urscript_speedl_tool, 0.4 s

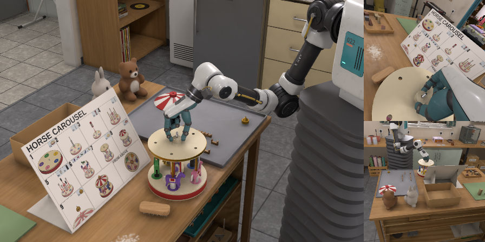R -18 875 1280, 1 98 -21, -100 -1 -9, 12, tips 17 28 124, 16 65 125, 7 45 63, -10 43 56, -22 42 51. Base. Camera 1860, 0 54 84, 100 0 0

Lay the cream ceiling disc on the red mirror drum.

speedl(in_tool([-0.008, -0.003, 0.035, 0.00, 0.00, 0.00]), a=5)
rq_move(255)
set_thumb([0.000, 0.000, 0.000])
set_index([0.000, 0.000, 0.000])
set_middle([0.000, 0.000, 0.000])
set_ring([0.000, 0.000, 0.000])
set_little([0.000, 0.000, 0.000])
set_base([0.000, 0.000, 0.000])
